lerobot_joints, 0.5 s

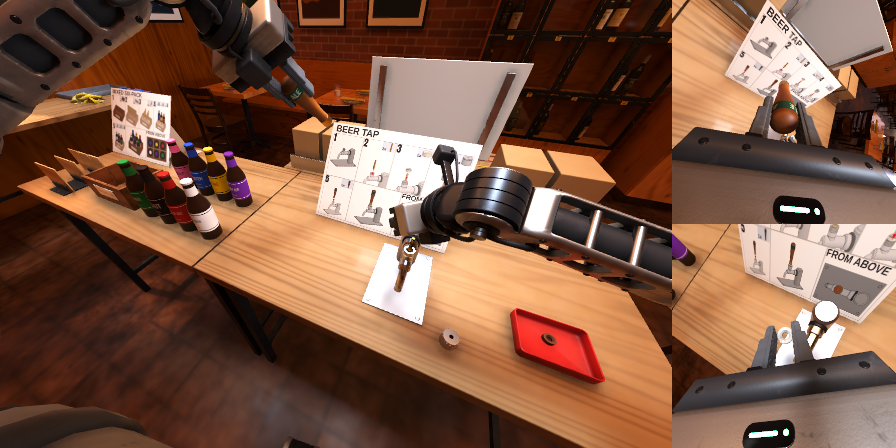R joints 72 34 -75 119 -136 75 54, 482 -22 200, 61 34 -72, 49 -87 0, 21. L joints 103 57 -72 105 -93 71 62, 532 193 405, 65 -36 -67, 0 -88 48, 30. Torso joints 435. Base. Camera 121 21 495, 72 19 -67, 25 -97 0
{"right_j1.pos": 72.3, "right_j2.pos": 33.6, "right_j3.pos": -74.5, "right_j4.pos": 118.9, "right_j5.pos": -135.7, "right_j6.pos": 74.5, "right_j7.pos": 54.0, "right_grip.pos": 19, "left_j1.pos": 102.9, "left_j2.pos": 56.7, "left_j3.pos": -72.0, "left_j4.pos": 104.5, "left_j5.pos": -93.3, "left_j6.pos": 70.8, "left_j7.pos": 62.3, "left_grip.pos": 27, "t1.pos": 435.1, "forward.pos": 0.0, "left.pos": 0.0, "turn_left.pos": 0.0}

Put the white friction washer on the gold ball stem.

{"right_j1.pos": 70.3, "right_j2.pos": 39.5, "right_j3.pos": -73.9, "right_j4.pos": 123.5, "right_j5.pos": -136.6, "right_j6.pos": 74.3, "right_j7.pos": 54.5, "right_grip.pos": 0, "left_j1.pos": 102.9, "left_j2.pos": 56.7, "left_j3.pos": -72.0, "left_j4.pos": 104.5, "left_j5.pos": -93.3, "left_j6.pos": 70.8, "left_j7.pos": 62.3, "left_grip.pos": 0, "t1.pos": 435.0, "forward.pos": 0.0, "left.pos": 0.0, "turn_left.pos": 0.0}
